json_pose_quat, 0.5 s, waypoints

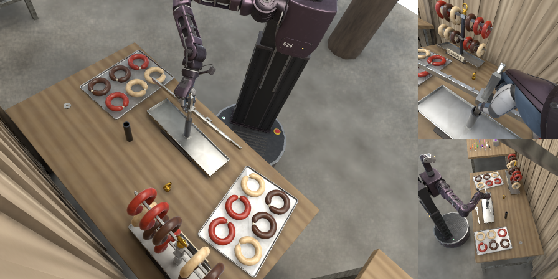R 428 -344 230, 20 31 -93, 88 -47 3, 13, tips 13 22 104, 12 58 105, 6 38 52, -9 36 47, -19 36 42. Base. Camera 1097 -230 1158, -51 -1 -86, -22 97 12
{"arm": {"position": [0.428, -0.344, 0.230], "rotation": [0.085, -0.839, -0.510, -0.169], "gripper": 0.013, "thumb": [0.013, 0.022, 0.104], "index": [0.012, 0.058, 0.105], "middle": [0.006, 0.038, 0.052], "ring": [-0.009, 0.036, 0.047], "little": [-0.019, 0.036, 0.042]}, "base": [0.000, 0.000, 0.000]}

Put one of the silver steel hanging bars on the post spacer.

{"arm": {"position": [0.428, -0.344, 0.165], "rotation": [0.084, -0.840, -0.510, -0.168], "gripper": 0.000, "thumb": [0.015, 0.053, 0.091], "index": [0.019, 0.025, 0.090], "little": [-0.018, 0.036, 0.042]}}
